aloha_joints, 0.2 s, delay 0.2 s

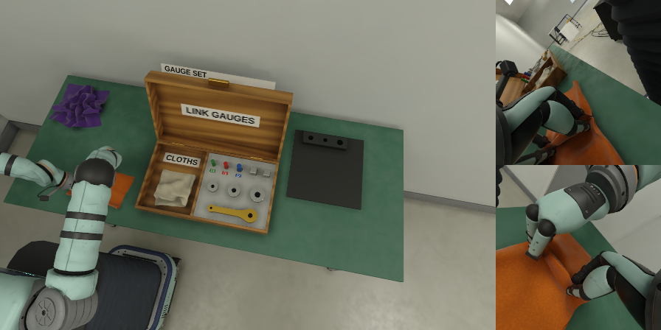R joints 108 20 -138 82 30 24 58, 457 18 15, 0 0 -100, 0 100 0, 0, tips 13 29 105, 18 41 105, 4 41 105. L joints 85 43 -105 108 90 -24 -4, 369 17 14, 0 0 -100, 0 100 0, 0, tips 12 -28 105, 17 -40 105, 2 -42 106. Torso joints 297. Base. Camera 196 -626 1107, 35 7 -93, 20 -98 0
[1.476, 0.759, -1.831, 1.888, 1.566, -0.427, -0.061, 0.00, 0.012, -0.028, 0.105, 0.017, -0.040, 0.105, 0.002, -0.042, 0.106, 1.878, 0.341, -2.401, 1.436, 0.523, 0.415, 1.014, 0.00, 0.013, 0.029, 0.105, 0.018, 0.041, 0.105, 0.004, 0.041, 0.105, 0.297, 0.000, 0.000, 0.000]

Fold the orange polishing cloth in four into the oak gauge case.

[1.486, 0.767, -1.828, 1.898, 1.577, -0.432, -0.060, 0.00, 0.015, -0.055, 0.095, 0.015, -0.025, 0.097, 0.004, -0.033, 0.102, 1.889, 0.348, -2.400, 1.447, 0.523, 0.415, 1.016, 0.00, 0.016, 0.055, 0.095, 0.015, 0.025, 0.097, 0.004, 0.034, 0.102, 0.297, 0.000, 0.000, 0.000]
